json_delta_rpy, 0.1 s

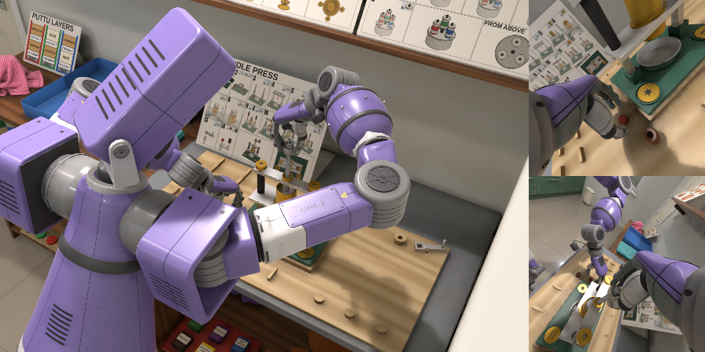R 488 -104 313, 0 0 -100, 1 100 0, 23, tips 15 26 125, 24 63 126, 6 64 126, -10 40 66. L 448 57 49, 0 -1 -100, -96 28 0, 45, tips 15 -17 124, 24 -76 125, 6 -77 125, -10 -40 66. Base. Camera -414 -585 1100, 65 39 -65, 52 -85 1

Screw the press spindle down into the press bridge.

{"right": {"position": {"x": 0.5, "y": -0.6, "z": -0.6}, "rotation": {"roll": 0.0, "pitch": 0.0, "yaw": -5.3}, "grip": 0.07, "thumb": {"thumb_x": 1.0, "thumb_y": 6.5, "thumb_z": -2.0}, "index": {"index_x": -0.6, "index_y": -2.8, "index_z": -0.8}, "middle": {"middle_x": 0.0, "middle_y": -2.7, "middle_z": -1.7}, "ring": {"ring_x": 0.0, "ring_y": 0.0, "ring_z": -2.1}}}
